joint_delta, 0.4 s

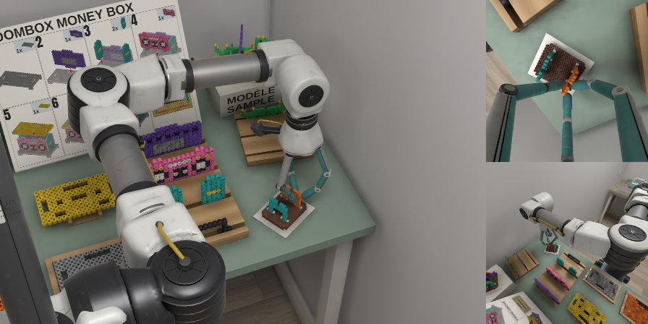R joints 98 -8 97 100 -94 -83 -30, 382 -541 831, -5 -1 -100, 48 -88 -2, 13, tips 0 -14 199, 11 7 199, -11 7 199. Torso joints 266. Base. Camera -527 -46 2101, 61 -25 -75, -37 -93 1

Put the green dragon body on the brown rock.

R529501468478464468498507t500497500i503502500m497502500 B500500500
